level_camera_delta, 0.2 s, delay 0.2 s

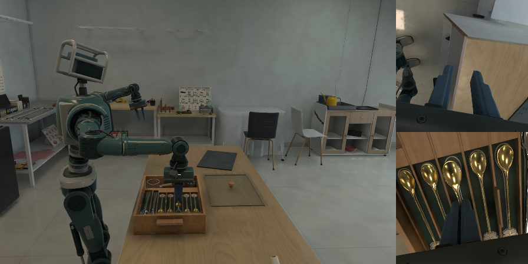R -63 527 999, -1 100 -1, -100 -1 -7, 1. L -373 413 1904, 25 97 -2, 97 -24 2, 25. Base. Camera 1577, 1 25 97, 100 -2 0

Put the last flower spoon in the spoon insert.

R500510500500500500499
